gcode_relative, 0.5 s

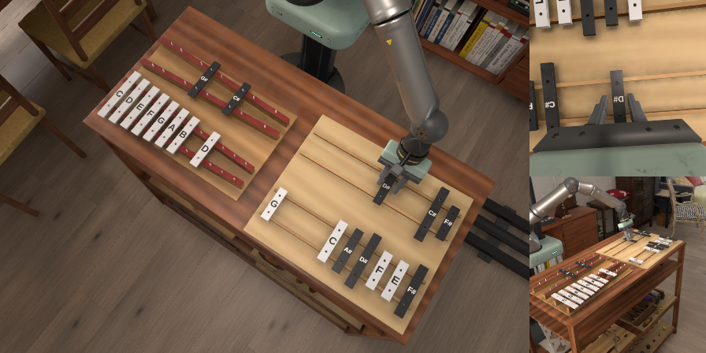R 446 539 896, 34 2 -94, 4 -100 0, 35. Base. Camera 900 503 1942, -26 -21 -94, -59 81 -2

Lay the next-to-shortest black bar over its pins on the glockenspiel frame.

G91 G1 X3.4 Y0.0 Z-9.7
